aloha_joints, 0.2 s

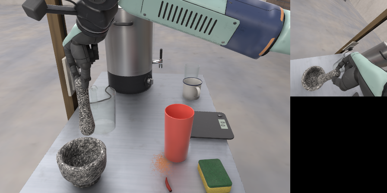R joints -88 34 -7 39 -20 78 39, 142 663 297, 0 0 -100, 73 69 0, 11, tips 18 30 124, 18 66 126, 6 45 63, -10 43 56, -22 42 51. Camera -304 482 504, 88 8 -48, 9 -100 0
[-1.536, 0.596, -0.119, 0.684, -0.343, 1.361, 0.682, 0.11, 0.018, 0.030, 0.124, 0.018, 0.066, 0.126, 0.006, 0.045, 0.063, -0.010, 0.043, 0.056, -0.022, 0.042, 0.051]

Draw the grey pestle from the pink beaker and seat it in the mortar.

[-1.548, 0.648, -0.110, 0.694, -0.345, 1.301, 0.698, 0.00, 0.021, 0.054, 0.114, 0.019, 0.041, 0.116, 0.007, 0.045, 0.062, -0.010, 0.043, 0.056, -0.022, 0.042, 0.051]
